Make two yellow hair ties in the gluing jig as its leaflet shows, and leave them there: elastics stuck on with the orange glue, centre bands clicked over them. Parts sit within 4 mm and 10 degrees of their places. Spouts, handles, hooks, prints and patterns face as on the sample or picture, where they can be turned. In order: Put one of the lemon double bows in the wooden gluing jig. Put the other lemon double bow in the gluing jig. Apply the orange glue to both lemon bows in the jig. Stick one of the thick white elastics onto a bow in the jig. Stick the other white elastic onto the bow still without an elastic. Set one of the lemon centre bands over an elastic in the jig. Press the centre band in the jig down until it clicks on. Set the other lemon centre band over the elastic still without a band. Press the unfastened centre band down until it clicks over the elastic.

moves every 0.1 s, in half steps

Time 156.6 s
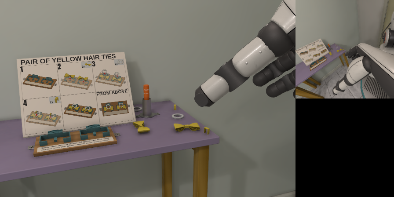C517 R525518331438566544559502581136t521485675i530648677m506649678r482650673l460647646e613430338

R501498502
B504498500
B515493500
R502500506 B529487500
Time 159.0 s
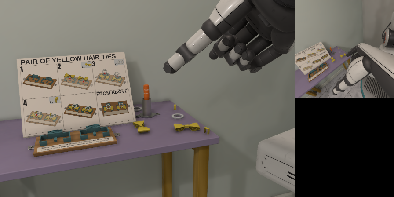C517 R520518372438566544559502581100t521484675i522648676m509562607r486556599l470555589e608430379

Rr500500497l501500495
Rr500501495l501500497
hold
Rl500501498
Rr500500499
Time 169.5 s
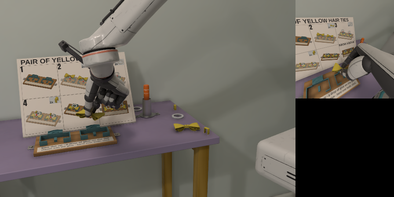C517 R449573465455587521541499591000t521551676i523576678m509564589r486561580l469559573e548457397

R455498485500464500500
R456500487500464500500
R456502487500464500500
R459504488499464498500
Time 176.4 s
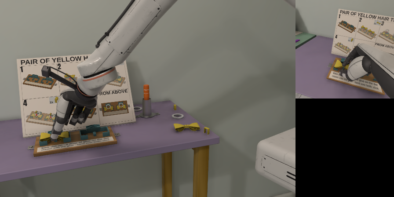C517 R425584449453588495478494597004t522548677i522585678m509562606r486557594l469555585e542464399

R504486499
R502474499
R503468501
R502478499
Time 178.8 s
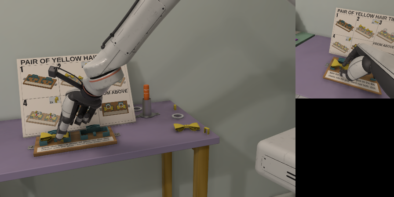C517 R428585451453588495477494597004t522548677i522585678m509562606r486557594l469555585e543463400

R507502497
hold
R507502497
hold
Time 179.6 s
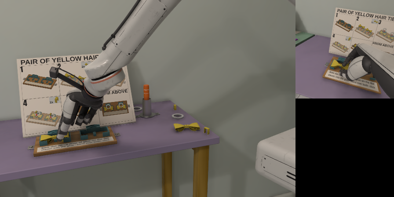C517 R429585451453588495478493597004t522548677i522585678m509562606r486557594l469555585e543463400

R504486499i500500501
R504474499
R502468499
R502476499i500500499
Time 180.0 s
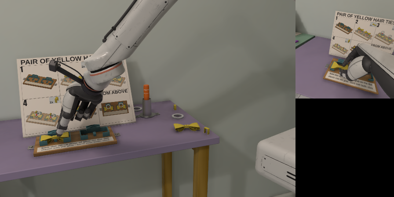C517 R429581451453588495478494597004t522548677i522585679m509562606r486557594l469555585e545461400

hold
hold
hold
hold
R529476503504502499500t500494500i499506500
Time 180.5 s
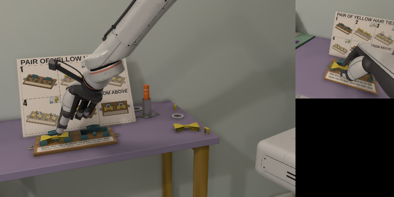C517 R429580451454588495478494597004t522548677i522585678m509562606r486557594l469555585e546460400

R558456510507506497500t500489500i499512500
R585458514512508497500t500486500i499515500
R601480516513510495500
R610490517515510494500
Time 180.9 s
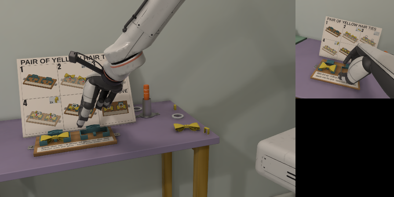C517 R445574454455589504483487598025t522534677i522599678m509562606r486557594l469555585e555451397

R610490517514510492500
R609494519513510489500
R609494521509510486500
R608496524506510483500
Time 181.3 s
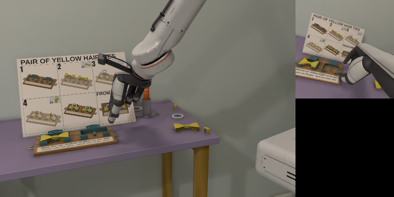C517 R471572459463592517489478597027t522533677i522600678m509562606r486557594l469555585e565444395

R605498527503510480500
R606502529498508473500
R604504530495508470500
R601506533491508467500
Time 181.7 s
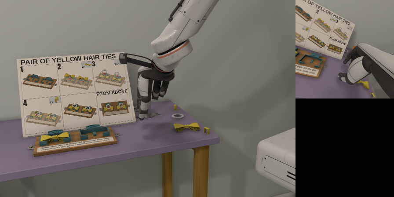C517 R494573466482597517491482598027t522533677i522600678m509562606r486557594l469555585e574439395

R599508534490506463500
R598508535487506462500
R598508535487508462500
R597510533487506462500
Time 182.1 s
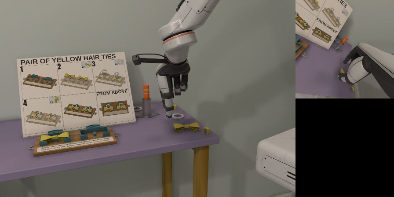C517 R516575473509599508492493599027t522533677i522600678m509562606r486557594l469555585e579438398

R594516532488506464500
R570536524492506473500
R544554513496504484500
R519542505
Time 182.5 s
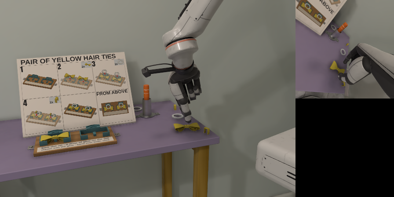C517 R530584477525597501495500600027t522533677i522600678m509562606r486557594l469555585e576440404

hold
R502498499500500500500
hold
hold
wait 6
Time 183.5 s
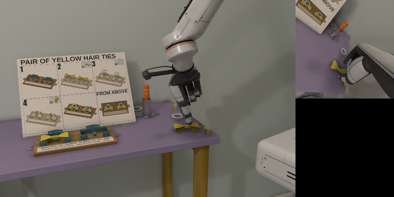C517 R530584477525597502495500600027t522533677i522600678m509562606r486557594l469555585e574441405

R502516499t500505500i500498500
R502530499t500507500i500496500
R503534501
R503524501t500505500i500496500
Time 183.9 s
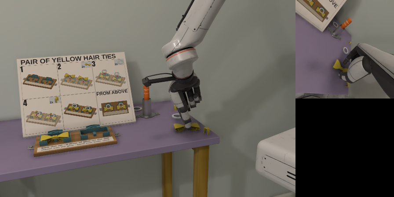C517 R530590477525597501495500600019t522539677i522597678m509562606r486557594l469555585e571443407

R504512499t500505500i500496500
R502502499i500496500
Rt499504500i499496500
Rt499505500i499496500
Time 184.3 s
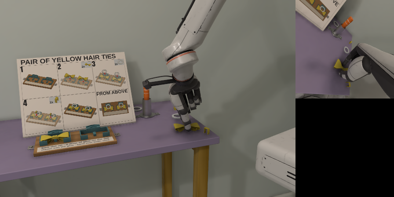C517 R530591477525597502495500600011t521545677i522593678m509562606r486557594l469555585e570444408

Ri500495500
Rt500505500i500495500
Rt500505500i500495500
Rt500505500i500495500
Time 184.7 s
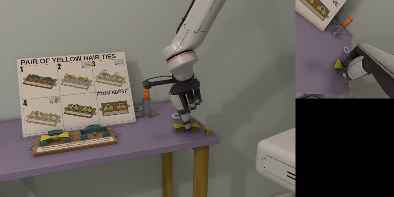C517 R530591477525597502495500600002t521551677i522587678m509562606r486557594l469555585e570444408

Rt500505500i501495500
Rt500505500i501495500
Rt500505500i501495500
Rt500501499i500499499
